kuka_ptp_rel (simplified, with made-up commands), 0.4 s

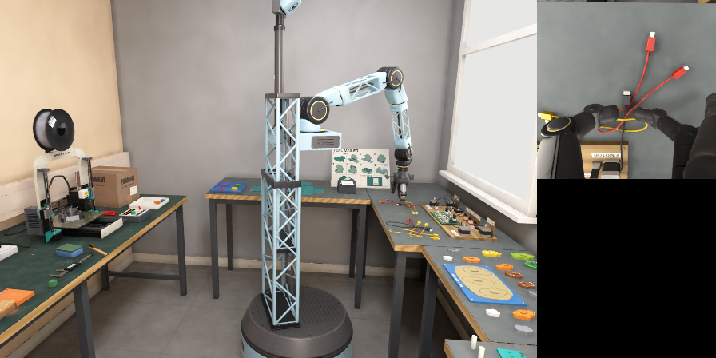R joints -12 66 5 97 -16 17 -40, 693 179 41, 2 0 -100, 36 93 0, 21, tips 0 -23 158, 30 125 157, 0 21 160, -30 124 157. Torso joints 739. Base. Camera -506 -1774 635, 19 96 -21, 98 -19 0

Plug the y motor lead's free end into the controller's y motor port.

PTP_REL {A1 0.04, A2 3.49, A3 -0.03, A4 -2.08, A5 -0.17, A6 -0.91, A7 0.00}
GRIP(21.4)
